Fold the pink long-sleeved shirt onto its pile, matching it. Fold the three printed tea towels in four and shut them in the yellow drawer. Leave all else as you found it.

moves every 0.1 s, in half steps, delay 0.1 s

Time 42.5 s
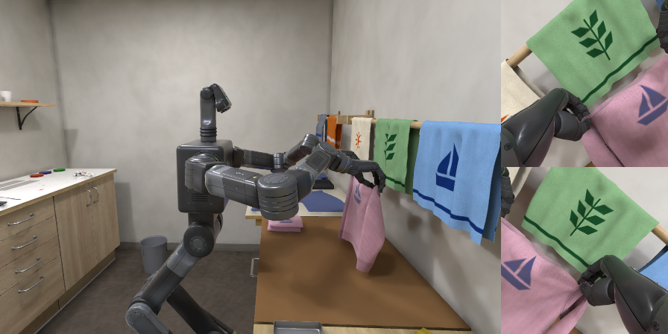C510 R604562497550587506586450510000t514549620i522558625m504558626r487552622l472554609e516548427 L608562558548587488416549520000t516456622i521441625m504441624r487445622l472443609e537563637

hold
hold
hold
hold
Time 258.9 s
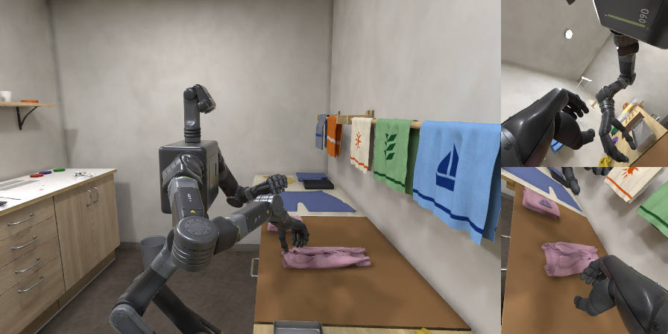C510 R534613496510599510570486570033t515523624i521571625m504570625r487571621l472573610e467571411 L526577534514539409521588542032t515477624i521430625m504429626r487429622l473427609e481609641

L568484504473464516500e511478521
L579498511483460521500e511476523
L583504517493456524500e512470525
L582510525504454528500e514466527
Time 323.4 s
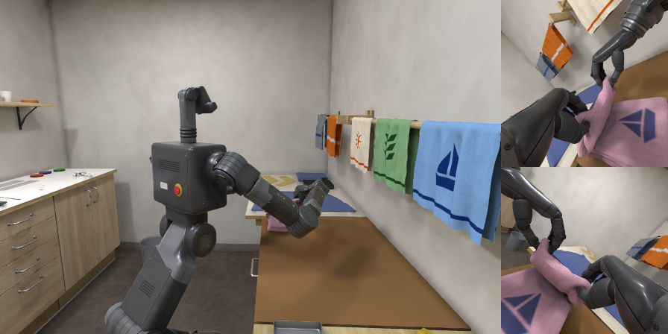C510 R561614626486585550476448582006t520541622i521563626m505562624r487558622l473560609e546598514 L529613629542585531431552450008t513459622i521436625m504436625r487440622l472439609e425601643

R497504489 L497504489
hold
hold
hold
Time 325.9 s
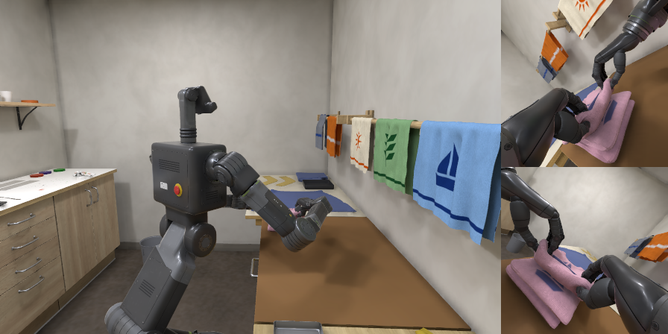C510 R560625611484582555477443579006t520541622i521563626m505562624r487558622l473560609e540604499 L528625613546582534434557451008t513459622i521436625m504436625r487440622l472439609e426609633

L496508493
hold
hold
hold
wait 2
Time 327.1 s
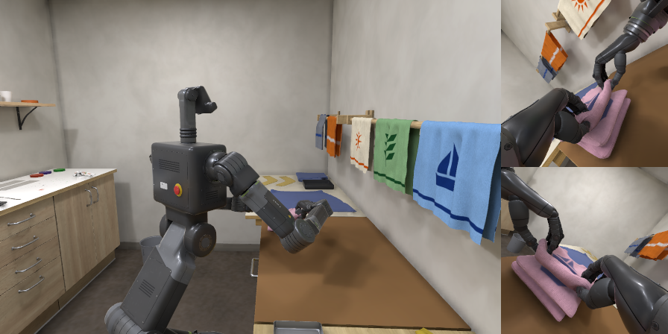C510 R560627609484582555477443579006t520541622i521563626m505562624r487558622l473560609e539605498 L528627611546582534434557452008t513459622i521436625m504436625r487440622l472439609e425610631

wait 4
R499498499t498514495i499487496m500497499 L497498500t504487496i499511497
Rt497505498i499492497m500498500r500502500l500501500 Lt504488496m501505499
Rt496492501i500499499m500501501r500506500l500506500 L496498498t504490497i500509497m501504499
R499498499t496488502i500501500m500502501r500507500l500507500 Lt503498499i500506498m500502499r501498499l500498500
R499496496t496487502i500504500m499504501r500507500l500507500 L493498498t502510502i500499500m500498500r501493499l500493500
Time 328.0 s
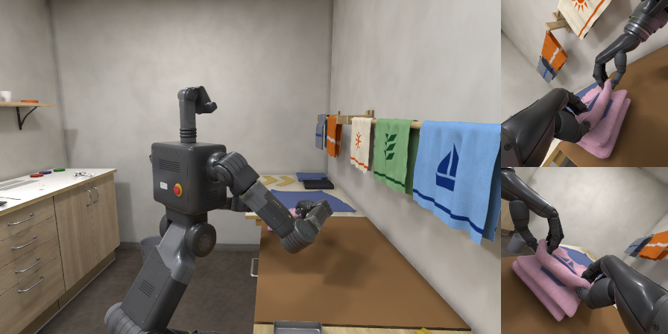C510 R560627609484582555477443579009t518539623i521563625m504563625r487560622l473562609e539605498 L528627611546582534434557452008t513460622i521436625m504436625r487440622l472439609e425610631

Rt497488501i500506500m499505500r500506500l500505500 Lt502514502i500496500m500496500r500492500l500491500
R499496496t498493500m500504500l500504500 L493496498t502513501r500494500
Rt500496500i500504500m500504500r500505500l500505500 Lt501511501i500494500m500494501r500494500l500494500
R500496494i500503500m500503500 L494496497t500505500i500496500m500497500r500497500l500497500
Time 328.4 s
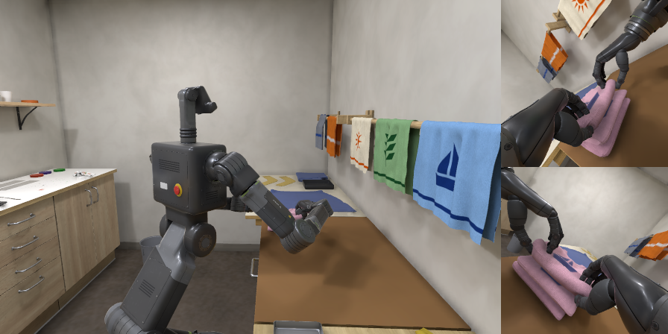C510 R560627608484582555477443579029t514524625i521568625m504568625r487568622l473569609e539605497 L527627611546582534434557452025t515473624i521433625m504433625r487433622l472430609e425610631

R500494494t501497500i500504500m500505500r500505500l500505500 L494496497t500505500i500495500m500495500r500495500l500495500
R502494493i500504500r500504500l500504500 L492494494r500496500
R499494493t500495500i500505500m500505500r500505500l500505500 L490494496t500504500i500495500m500495500r500494500l500495500
R500492492i500503500 L490492496t500504500m500496500l500496500
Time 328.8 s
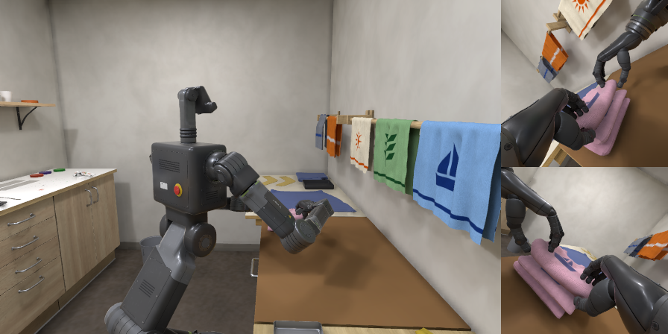C510 R561626607484582555477443579037t515521625i521573625m504573625r487573622l472575609e539604496 L526626610546582534434557451037t515479624i521427625m504427625r488427622l472425609e425611631

R500490492t500495500i500505500m500505500r500505500l500505500 L490492496t500505500i500495500m500495500r500495500l500495500
R502488490i500503500r500503500l500503500 L490490493t500504500l500496500
R502488487t500497500i500503500m500503500r500503500l500503500 L487488490r500497500
R502484484 L485484487m500499500
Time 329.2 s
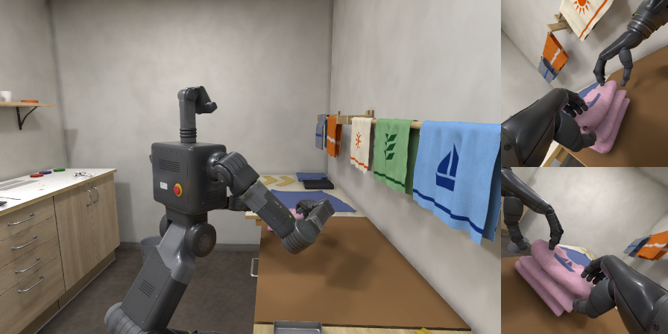C510 R561625606484582555477443579047t515516625i521578625m504578625r487579622l472581609e540604494 L524625609546582534434557451047t515484624i521422625m504422625r488422622l472419609e424611631

R503480480 L481480485e503500500
R505478479t500499500i500501500m500501500l500501500 L479478487t500501500i500499500m500499500l501499500e503498503
R505476479 L479476490
R505474479 L480474494499502501500
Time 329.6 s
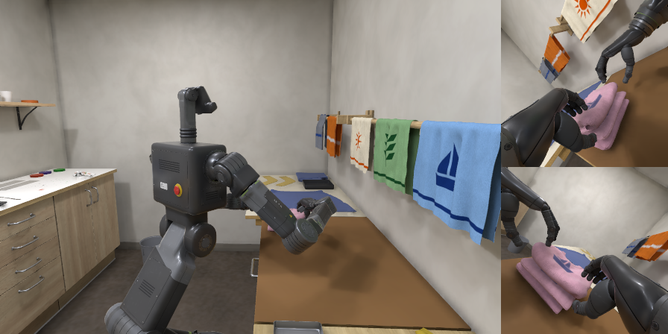C510 R562622602484582555477443579050t515515625i521579625m504579625r487580622l472582609e540602491 L521622607546582534434557451049t515485624i521421625m504421625r488420622l472418609e424611631

R505474479499500499500 L482474501498508504500
R505474479496500498500 L483472505497514506500
R506474480 L483470508497516506500
R506472480494498500500 L483468511497516506500
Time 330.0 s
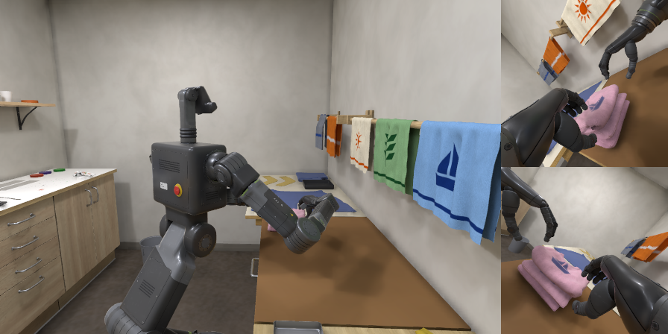C510 R564618598485583554477444579051t515514625i521580625m504580625r487580622l472582609e542600487 L518617606546583531431555454050t515486624i521421625m504420625r488420622l473418609e423610633

R508472479493500498500 L483466514497516506500
R508472479494500497500 L483466517496516507500
R506472477494500497500e513472479 L483464519496516507500e484464541
R506470477 L484464524496516507500e482460545
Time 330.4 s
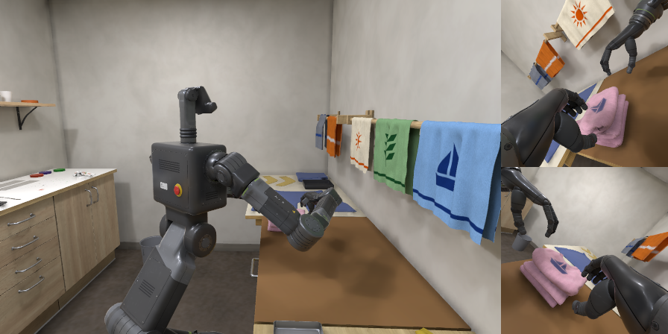C510 R565613594485585551476447581051t515514625i521580625m504580625r487580622l472582609e544596484 L515612608546586524424552461050t515486624i521421625m504420625r488420622l473418609e419605640

R509468478494500500500 L484462527497516506500e479458545
R507474482 L487468524497512506500
R504484490497500500500 L491480514
hold
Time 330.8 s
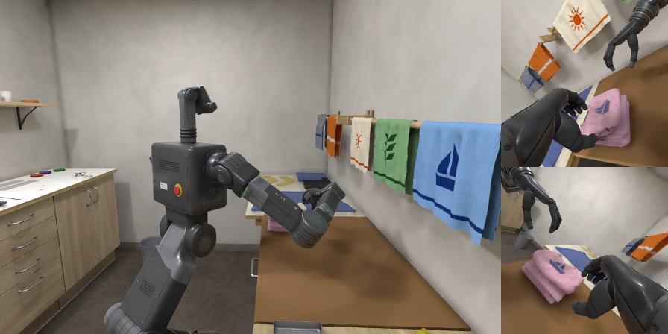C510 R567608589486586548476450583051t515514625i521580625m504580625r487580622l472582609e546591481 L512605612544588518418548467050t515486624i521421625m504420625r488420622l473418609e415598648

hold
hold
R496498501
hold
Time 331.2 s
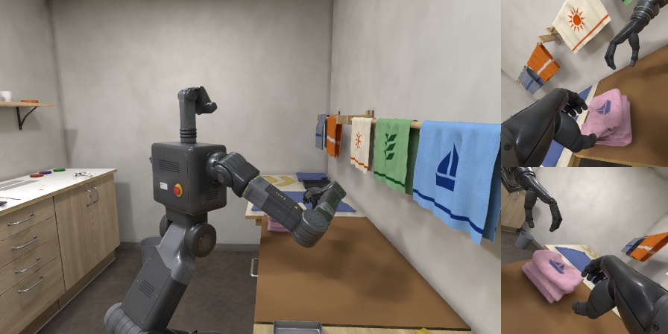C510 R568607589486586548476450583051t515514625i521580625m504580625r487580622l472582609e546591481 L512605612543588517418547468050t515486624i521421625m504420625r488420622l473418609e415597648

hold
L497500503
hold
hold
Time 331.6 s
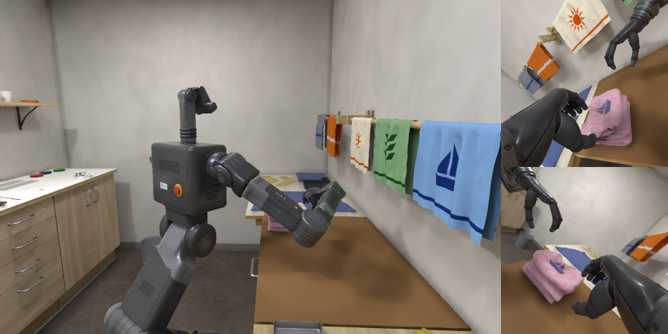C510 R567607589486586548476450583051t515514625i521580625m504580625r487580622l472582609e546591481 L512605613543588517418547468050t515486624i521421625m504420625r488420622l473418609e415597648

hold
R505498509499502499500 L493500507499504501500t500499500r500501500l500501500
R512498519496506498500m500499500l500499500 L488502517498508504500t500497500i500503500m500503500r500503500l500502500
R522500532492510497500 L482502528498512507500t500496500i500502500m500501500l500504500
R526502539489512497500t500501500i500499500r500499500 L481504535497514508500t500490499i500505500m500502500r500505500l500506500
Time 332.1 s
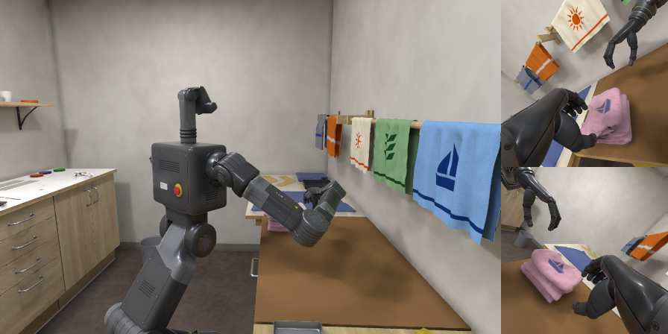C510 R569607590487587547477451584051t515514625i521580625m504580625r487580622l472582609e547590482 L511605614543589516416546469049t515485624i521421625m504421625r488421622l473419609e413596650

R530504546487514498500 L479508542497516508500t500496500m500504500l500504500
R530506549487516498500l500499500 L481512543496518510500t500497500m500502500r500505500l500505500
R527506551486518497500t501505500i500498500m500498500 L481514543497518511500t501491498i500506499m500504499
R522508551487518495500t500501500i500499500m500499500r500499500 L484512541497518511500t500497500i500505500m500504500r500504500l500504500
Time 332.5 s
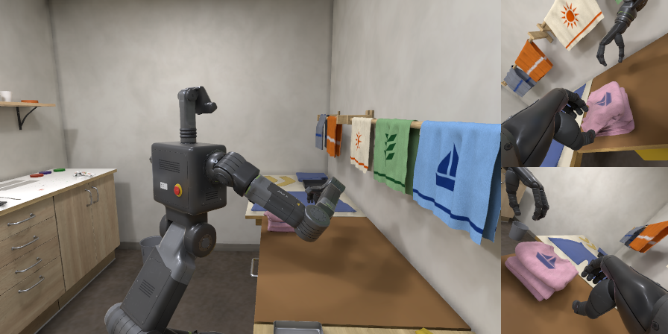C510 R574609598491591541484458589049t515515625i521579625m504579625r487579622l472581609e550590490 L508607621539592510411540477038t515479624i521426625m504425625r488426622l473424609e404590655

R516510551489516497500t500505500i500497500m500498500 L488516539498518510500t500498500i500504500m500504500r500503500l500503500
R512512550489516497500t500499500i500499500r500499500l500499500 L492518538498518507500t499500501i500503500m500504500r500504500l500504500e470460518
R507512551490514498500 L494522537498516507500i500503500m500504500
R506514552490514498500t500499500r500499500l500499500 L494524537498516507500t500497500i500504500m500504500r500504500l500504500
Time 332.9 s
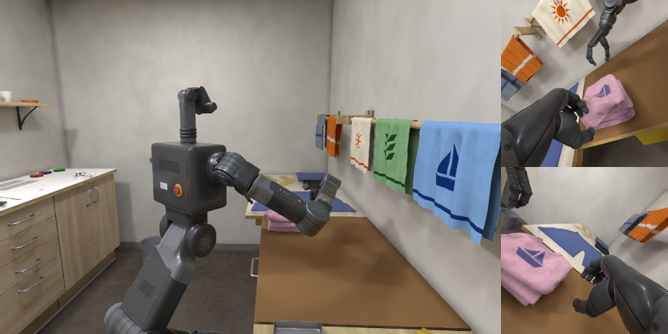C510 R579611609498594533494467594044t515518625i521577625m504577625r487578622l472580609e553589503 L505611629533594504406533489029t515474624i521432625m504430625r488432622l473430609e395581660

R505520551492514500500 L494528534498516507500m500504500l500502500
R503520552493514498500t500501500i500499500m500499500r500499500l500499500 L495530532500516506500t500497500i500501500m499500500r500503500l500503500
R503522550493514498500 L498530532500514506500t501490498i500504499m500501500
R503520547493512498500 L498530527500514506500t500497500i500503500m500504500r500502500l500502500
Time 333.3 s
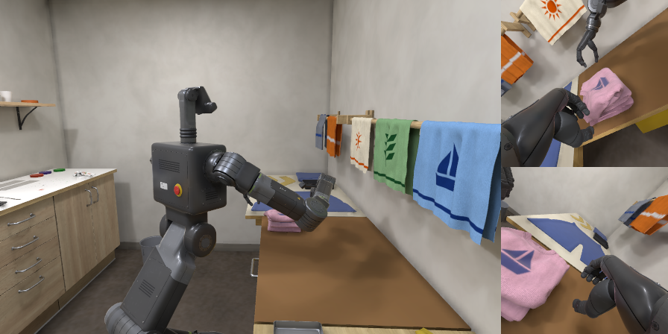C510 R580615617500596528502472596044t515517625i521577625m504577625r487577622l472580609e553589510 L505616635529596501404529498023t515472624i521435625m504433625r488435622l473433609e393577661

R502518537494510500500 L500526523500512506500t500498500i500502500m500501500
R499514528496508498500 L498520516500508503500t500493498i499504499m500503499l500501500
R500506514 L500510508t500503500i500499500m500499500
L499502501500502500500t500496499i500502500m500502500
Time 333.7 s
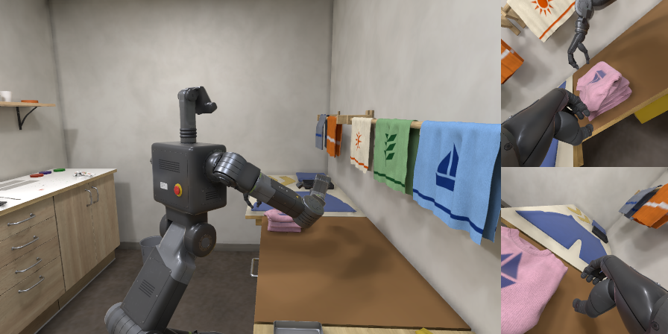C510 R581619625502597524509476597043t515518625i521576625m504576625r487577622l472579609e552590519 L505622639526597499404526505014t515466623i521438625m504435625r488437622l473434609e393575662

Lt499505502i500498501m500501501
R499498499 Lt500499500i500501500m500501500
Lt501491497i500505498m500503499
Lt500502500i500499500m500501500
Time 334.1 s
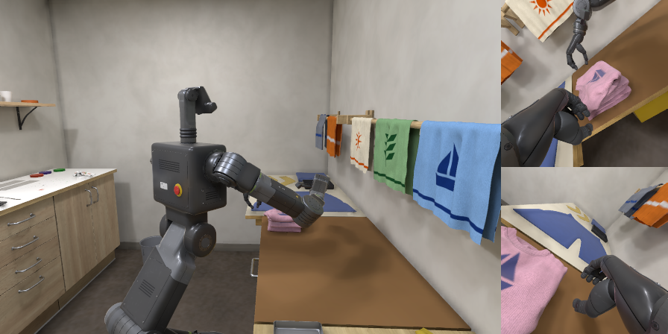C510 R581619626503597524509476597043t515518625i521576625m504576625r487577622l472579609e551590519 L505622640526597498404526506014t515467624i521438625m504437625r488437622l473435609e393574662

Lt499505502
L500498497
Lt500503501
hold
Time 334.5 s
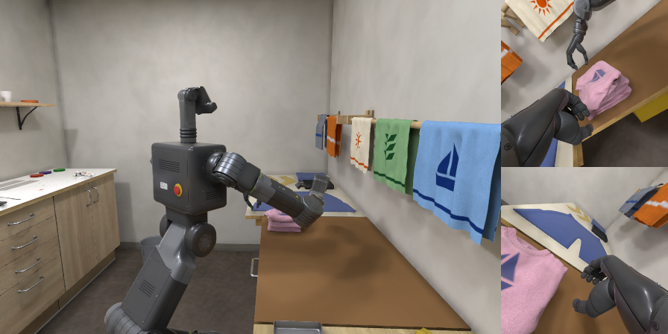C510 R581619626503597524509476597043t515518625i521576625m504576625r487577622l472579609e551590520 L505622640526597498404526506016t515469625i521438625m504438625r488437622l473435609e393574662

hold
R497506503 L500506494
R496514507 L500514492
R494526514499500501500 L502526487
R494532517 L503534486
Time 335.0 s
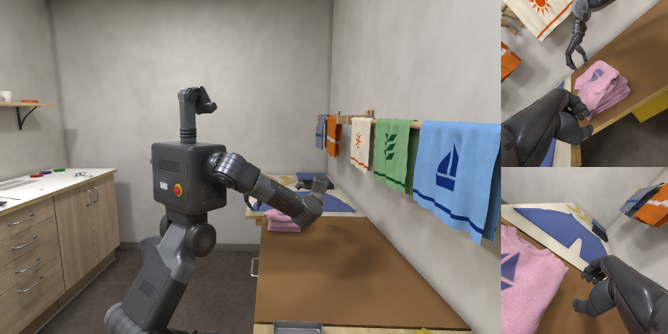C510 R580621627503597524509476597043t515518625i521576625m504576625r487577622l472579609e551590520 L505624639526597498404526506016t515469624i521437625m504438625r488437622l473435609e394575662

R491536520497500500500 L506538483
R490536518 L507536485
R486528517497500500500 L509530486
R486520511497502500500 L512522489
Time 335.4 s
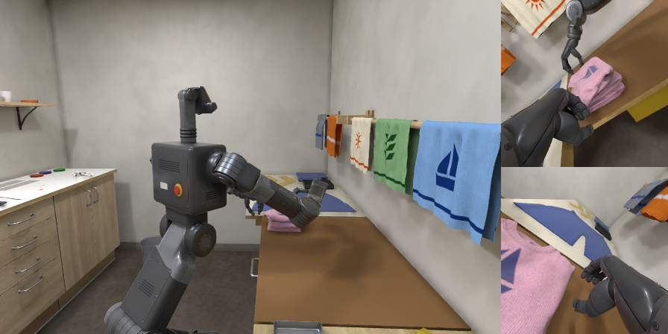C510 R579629631502597522509478597043t515518625i521576625m504576625r487577622l472579609e549592524 L506631636526597498404526506016t515469624i521437625m504438625r488437622l473435609e395580660

R486508505 L513510493
R486502503 L514502495
R484498501 L516498496
R483498500 L517498498
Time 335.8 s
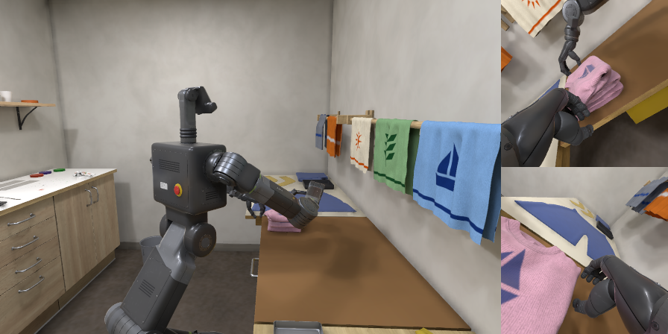C510 R576631632502598521510479597043t515518625i521576625m504576625r487577622l472579609e548593526 L509634635526597498404526506016t515469624i521437625m504438625r488437622l473435609e398583659

R480498500 L518498499
R480498500 L520498498
R480498500 L521496496
R480498500 L521498496
